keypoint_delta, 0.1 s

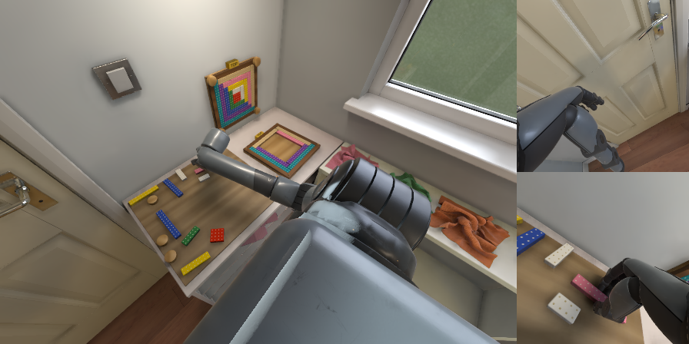R -211 616 542, 1 100 0, -62 1 79, 18, tips 17 31 123, 25 66 124, 6 65 124, -13 40 64. L -644 404 -154, 0 100 0, 77 0 -64, 96, tips 17 13 122, 29 -106 123, 6 -107 125, -18 -107 121. Base. Head -50 51. Camera 640, 0 78 63, 100 0 0

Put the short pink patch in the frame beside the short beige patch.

R500488500490500512509500488t501509498i500496499m500496498r500500498 L500500500 B500500500 E501500
